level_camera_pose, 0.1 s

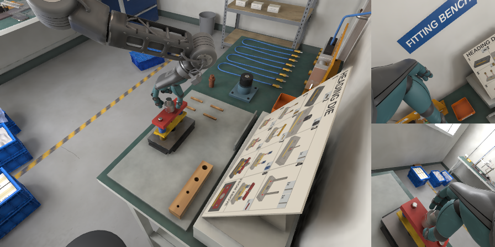R -70 496 543, 0 100 0, -98 0 20, 44, tips 15 17 124, 23 76 125, 6 76 125, -10 40 66. L 320 161 683, 0 100 0, -83 0 56, 96, tips 15 12 123, 21 -106 124, 4 -106 125, -13 -107 122. Camera 658, -2 74 67, 100 3 0
R483624386500600500402500520044t500500500i500500500m500500500r500500500 L580540421500600500417500556096t500500500i500500500m500500500r500500500

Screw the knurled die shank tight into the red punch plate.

R483624386500600500401500488044m501500500
